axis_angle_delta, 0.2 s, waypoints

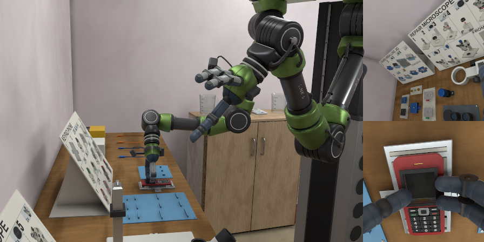R 523 -320 22, 2 2 -100, -28 -96 -3, 24, tips 0 -21 129, 12 20 130, -12 20 130. L 703 348 432, 90 24 -37, -19 -55 -81, 126, tips 0 75 145, 12 -74 147, -12 -74 147. Base. Camera 1049 942 557, -45 -87 -21, -89 45 3

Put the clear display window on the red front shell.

right gripper: 2.8; thumb: 0.0 -0.3 0.0; index: 0.0 0.2 0.0; middle: 0.0 0.3 0.0
left position: 0.0 0.0 0.0
base: 0.0 0.0 0.0
